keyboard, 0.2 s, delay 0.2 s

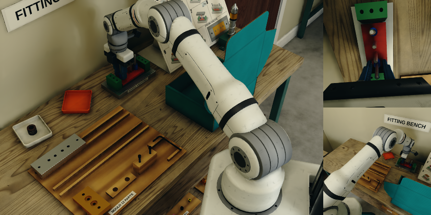R -153 1002 1200, 0 100 0, 73 0 -68, 26. Base. Camera 1913, 0 70 71, 100 0 0

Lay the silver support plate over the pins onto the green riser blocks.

> r37 s2 z40
